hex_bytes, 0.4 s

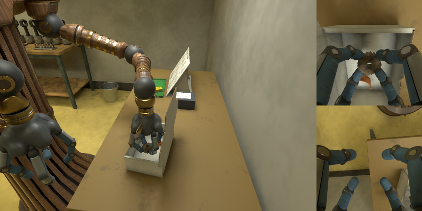R -332 431 332, 0 100 0, 84 0 54, 80, tips 0 -50 179, 49 0 178, 0 50 179, -49 0 179. L -49 570 538, 0 100 -6, -86 -2 -51, 44, tips 0 32 177, 31 0 177, 0 -31 177, -32 0 177. Base. Camera 659, 0 55 84, 100 1 0

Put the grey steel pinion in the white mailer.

80080080080080080097F8008008008008008008008008008008008007D77F2AB3800800800D9F800800800800800800800800800800800800800800800
